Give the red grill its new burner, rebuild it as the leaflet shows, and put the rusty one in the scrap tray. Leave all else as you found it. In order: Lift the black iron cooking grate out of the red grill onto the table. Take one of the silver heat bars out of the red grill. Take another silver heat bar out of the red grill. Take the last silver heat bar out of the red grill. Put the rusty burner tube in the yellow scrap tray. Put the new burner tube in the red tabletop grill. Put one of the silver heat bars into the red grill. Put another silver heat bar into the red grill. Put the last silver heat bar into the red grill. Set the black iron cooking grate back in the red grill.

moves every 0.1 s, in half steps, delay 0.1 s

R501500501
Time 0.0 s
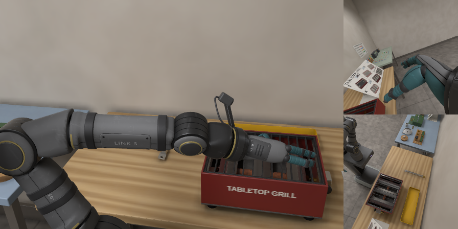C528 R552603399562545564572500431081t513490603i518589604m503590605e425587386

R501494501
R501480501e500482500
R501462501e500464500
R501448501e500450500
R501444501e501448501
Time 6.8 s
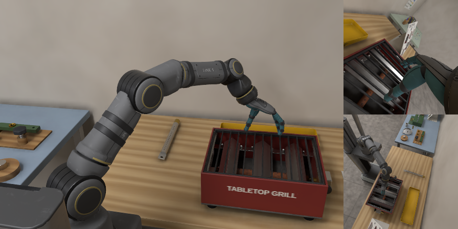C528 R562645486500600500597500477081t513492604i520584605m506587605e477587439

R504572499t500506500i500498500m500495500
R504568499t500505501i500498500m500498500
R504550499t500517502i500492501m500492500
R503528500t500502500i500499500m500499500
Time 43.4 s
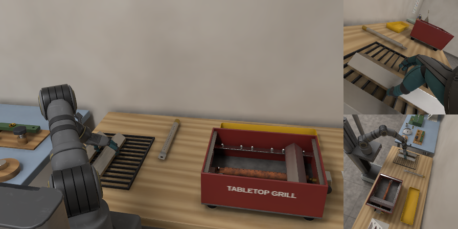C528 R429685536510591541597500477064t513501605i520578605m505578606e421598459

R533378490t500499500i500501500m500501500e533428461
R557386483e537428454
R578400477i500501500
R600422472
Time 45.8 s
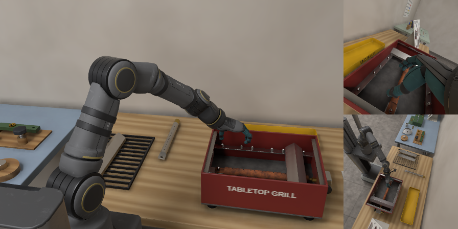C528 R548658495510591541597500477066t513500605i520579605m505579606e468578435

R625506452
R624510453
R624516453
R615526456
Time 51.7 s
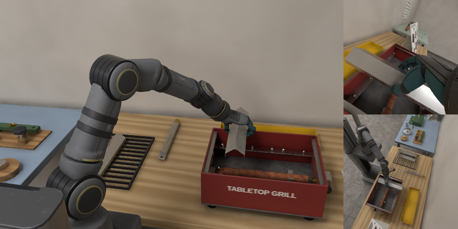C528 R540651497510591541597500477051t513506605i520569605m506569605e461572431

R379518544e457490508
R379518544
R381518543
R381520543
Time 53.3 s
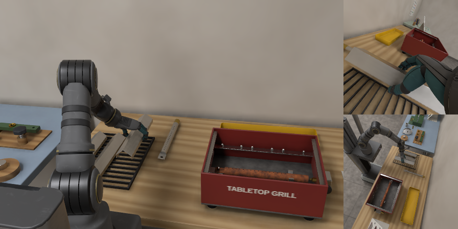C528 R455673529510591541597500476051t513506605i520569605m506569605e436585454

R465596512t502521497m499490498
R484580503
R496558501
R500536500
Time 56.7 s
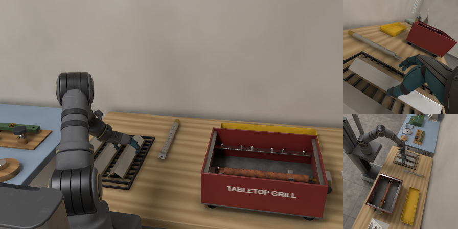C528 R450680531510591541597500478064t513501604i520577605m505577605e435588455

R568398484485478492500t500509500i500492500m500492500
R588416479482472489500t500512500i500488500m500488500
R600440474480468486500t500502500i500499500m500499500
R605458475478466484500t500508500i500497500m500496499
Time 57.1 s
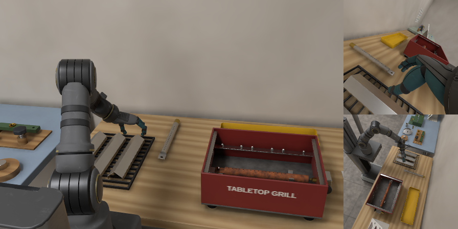C528 R462663527509594534599493492046t513509605i520568605m505568606e441577445

R605476475477464486500t500503500i500496500m500496500
R607486473477464486500t500504500i500495500m500495500
R605490472478464487500t500502500i500498500m500498500
R605492472478466487500t501511498i500495499m500495499
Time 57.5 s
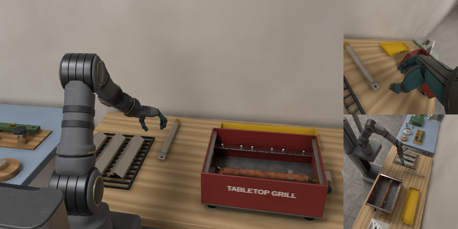C528 R481659522511597523598485516040t513513605i520565606m505565605e446573439

R604492473478466487500t500502500i500498500m500498500
R603492472478466484500t500498500i501500500m500501500
R603492469480464486500i500502500
R602492467480464486500
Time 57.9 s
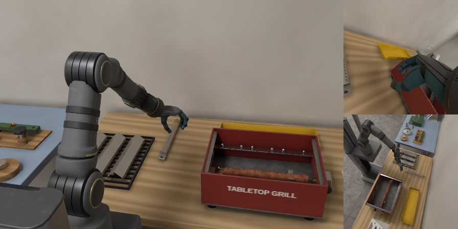C528 R500657516516598512590481539036t513516604i520564605m505564605e451572436

R602492465478464487500
R599492462477466486500
R599492459477466486500
R597494456480464486500
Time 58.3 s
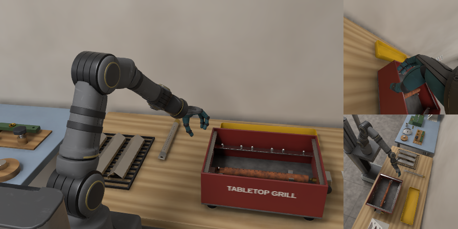C528 R518656509523597502577481561038t513514604i520565605m505565605e456572433

R595492457480464486500
R595492454478464487500
R595494454477466486500
R596498451477464486500
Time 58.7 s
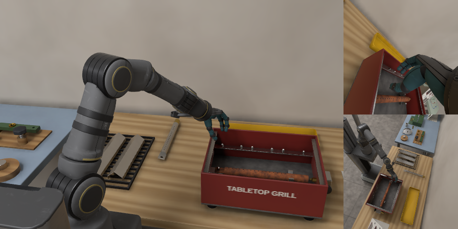C528 R536655501531595495560485579038t513514604i520565605m505565605e466573429

R594506453477464486500
R596514451480464486500
R594534453480464486500
R588556455480466486500
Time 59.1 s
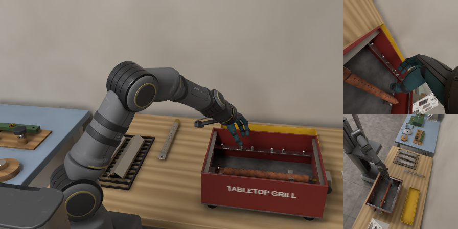C528 R553656492541591490540492592039t513514604i520565605m505565605e481579419

R569580464484474490500
R549592474489482494500
R526582488493490495500
R512560495
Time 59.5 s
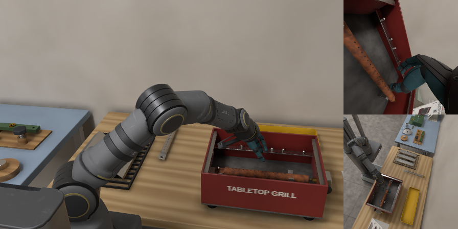C528 R565670485547587488525500597039t513514604i520565605m505565605e492590416

R503532500500498497500
hold
hold
hold
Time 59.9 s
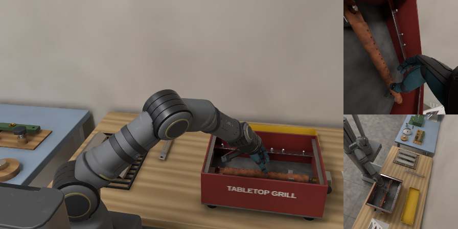C528 R566676485549587488523500597039t513514604i520565605m505565605e492591418

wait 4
R498500501
hold
hold
R498500501
hold
hold
hold
R500512500
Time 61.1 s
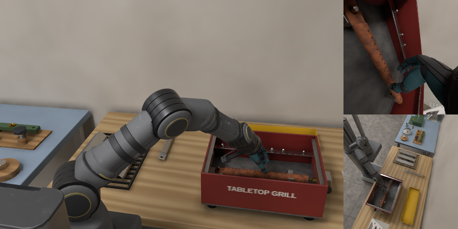C528 R566676485549587488523500597039t513514604i520565605m505565605e492591419

R499524498
R499534498
R498534501t500503500i500498500m500498500
R498532501t500506500i500496500m500495500
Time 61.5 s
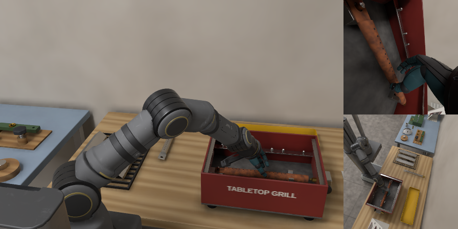C528 R566681485549587488523500597038t513514604i520564605m505565605e492593422

R498526501i500496500
R500516500t500504500i500496500m500495500
Rt500504500i500496500m500495500
Ri500496500m500495500
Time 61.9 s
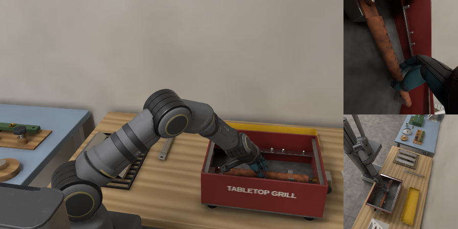C528 R566685485549587488523500597026t513520604i520559605m505558605e492594425

Rt500504500i500496500m500495500
Rt500501500i500496500m501500500
Rt500499500i500496500m500501500
R500500500i500496500
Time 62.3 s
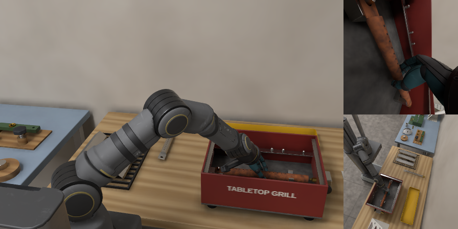C528 R566685485549587488523500597023t513520605i520554605m505557605e492594425

Rt500505499i500499500m500497499
Rt501511497i499497498m500494498
Rt501510498i499497499
Rt501510498i499496499
R498496501t501512497i499494499m499493498
R500484500t501513497
R500466500i500493498m500492498
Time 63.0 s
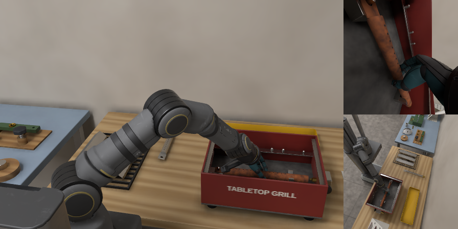C528 R566685485549587488523500597019t513523604i519554605m505555605e492594424

R500438500t501514496
R498414501t501515495m500492497e501476443
R498396501t501517495i499492498m499491497e499476438
R500388500t501519494i498492497m499491496e494476441
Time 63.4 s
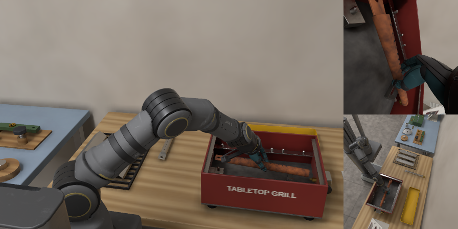C528 R565671485549587488523500597019t513523604i521553605m505555605e492590416

R500392500e490478455
R500402500e490482467
R501426502t500518494
R501448502
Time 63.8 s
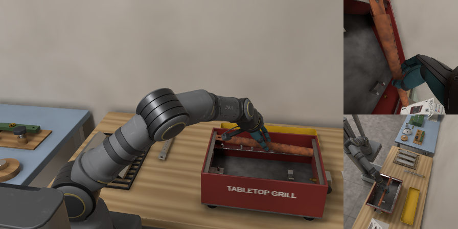C528 R566653485549587488523500597018t513523604i520553605m505555605e490586409

R501472502
R498488501
hold
hold
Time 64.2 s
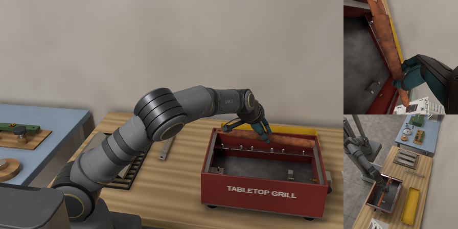C528 R566650485549587488523500597018t513523604i520553605m505555605e489586408

hold
B497500500
B489500500
B483500500
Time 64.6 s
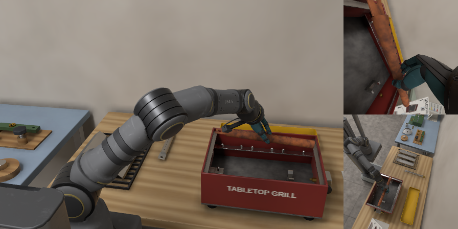C528 R565650484549587488523500597018t513523604i520553605m505555605e489586406

B485500500
hold
hold
hold
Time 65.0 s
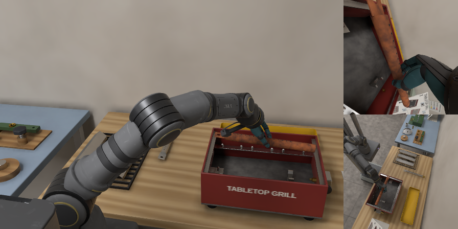C528 R564650479549587489523500597018t513523604i520553605m505555605e488586403

hold
hold
hold
hold
B500496500
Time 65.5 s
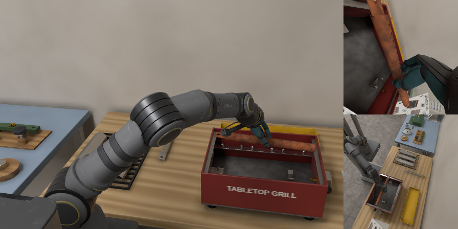C528 R564650480549587488523500597018t513523604i520553605m505555605e488586403

B500484501
B500470501
B500463501
B500470501
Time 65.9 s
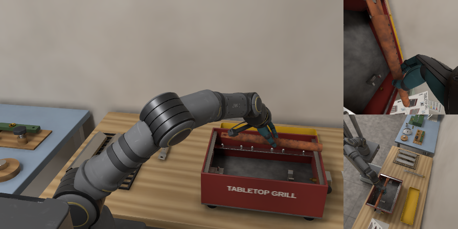C528 R574650477549587489523500597018t513523604i520553605m505555605e498586401

hold
hold
hold
Rt499518494m500490496
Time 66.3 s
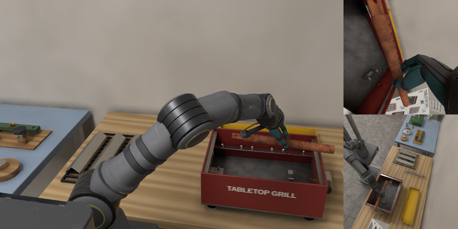C528 R577650477549587489523500597018t513523604i520553605m505555605e501586400

hold
hold
hold
B501500500
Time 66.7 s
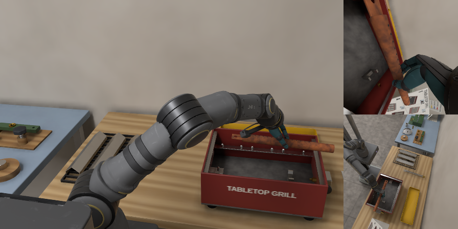C528 R577650477549587489523500597018t512523604i520553605m506555605e501586400

B509500500
B523500500
B538500500
B550500500
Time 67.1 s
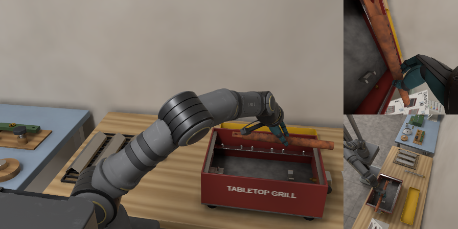C528 R579650484549587489523500597018t512523604i520553605m506555605e503586408

B558500500
B561500500
B559500500
B553500500
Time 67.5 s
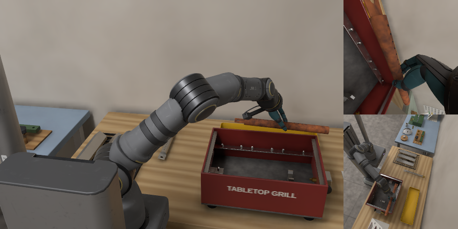C528 R585650509549587489523500597018t512523604i520553605m506555605e509586431

B542500500
B528500500
B513500500
hold
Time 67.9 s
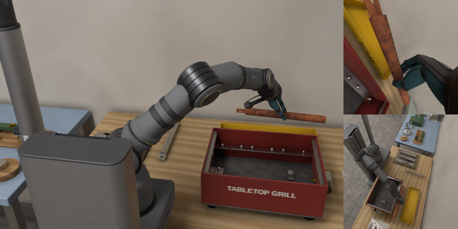C528 R588650521549587488523500597018t512523604i520553605m506555605e512586444

Rt501518494i500493498
hold
hold
R499494508
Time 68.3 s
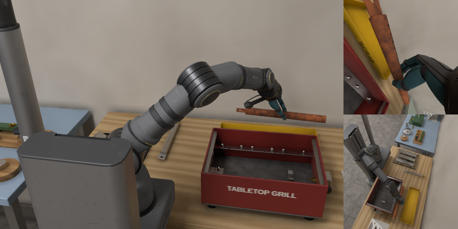C528 R588650521549587489523500597018t512523604i521553605m506555605e512586444

R502494517
R504518541
R508550567
R509576584
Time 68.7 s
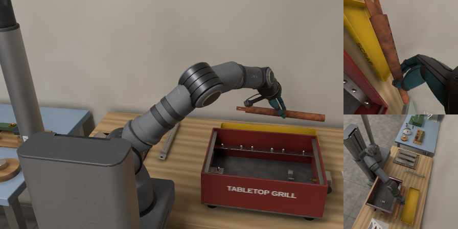C528 R588653527548587489523500597018t512523604i521553605m506555605e514589449

R509586593t502518494m499489495
R509590593
R509590593500498500500
R509586587
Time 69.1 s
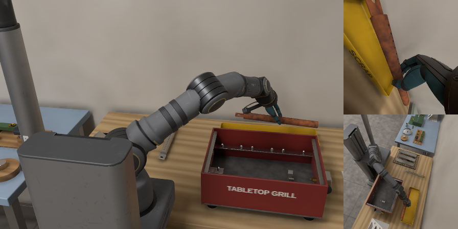C528 R591669543548587488523500597018t513523604i521553605m505555605e518604464

R508580580
R506566559
R503548540
R503524519
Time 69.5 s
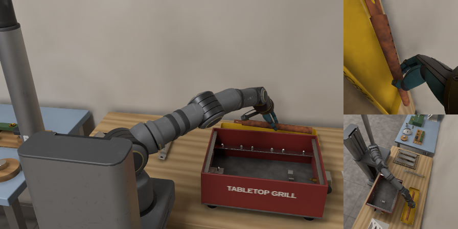C528 R592682555548587488522501597018t513523604i521553605m505555605e517622476

hold
hold
hold
hold
hold
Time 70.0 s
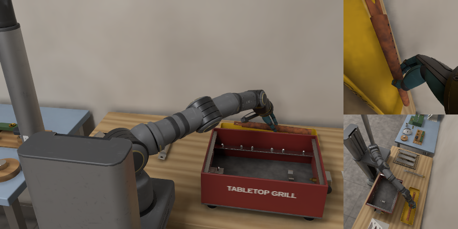C528 R592684556548587489522500597018t513523604i521553605m505555605e516624477

hold
R490502506502500493500
R481510506501498489500
R480532504501498489500
R487550500
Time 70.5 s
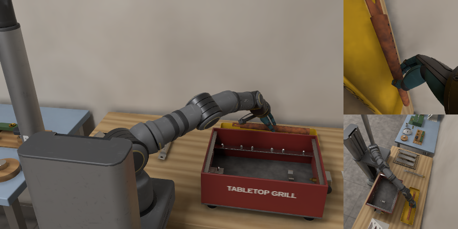C528 R590686557553584490521499598018t513523604i521553605m505555605e516620477

R494552500500500497500
R498542501
R500528500
R498522501
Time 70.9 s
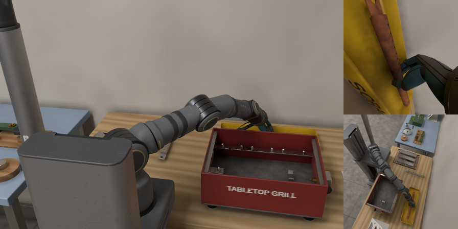C528 R589694557554584490521498598018t513523604i521553605m505555605e515625479

R500510500
hold
R499502498
hold
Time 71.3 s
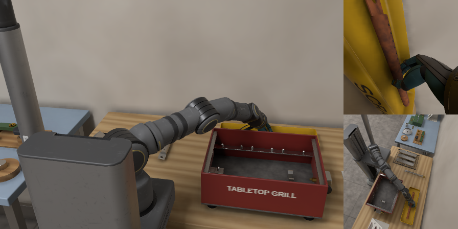C528 R589696557554584490521498598018t513523604i521553605m505555605e515626480

hold
R500502500t500514496i499495499m500492497
Rt500505499i500498500m500497499
Rt500499500i500501500m500501500
Rt500499500i500502500
